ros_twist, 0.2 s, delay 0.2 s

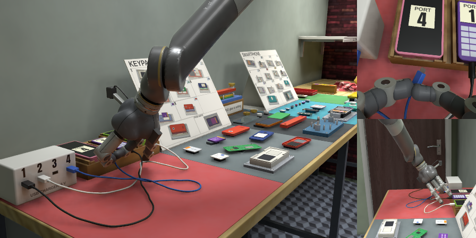R 696 92 872, 59 2 -81, 8 -100 3, 0, tips 0 -15 161, 30 95 176, 0 3 154, -30 96 176. Camera 52 652 1161, 61 -76 -22, -78 -62 1

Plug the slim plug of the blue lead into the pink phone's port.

twist: {linear: {x: -0.002, y: -0.003, z: 0.097}, angular: {x: 0.00, y: 0.00, z: 0.17}}
gripper: {position: 0.000}
thumb: {thumb_x: 0.000, thumb_y: 0.000, thumb_z: 0.000}
index: {index_x: 0.000, index_y: 0.000, index_z: 0.000}
middle: {middle_x: 0.000, middle_y: 0.000, middle_z: 0.000}
ring: {ring_x: 0.000, ring_y: 0.000, ring_z: 0.000}
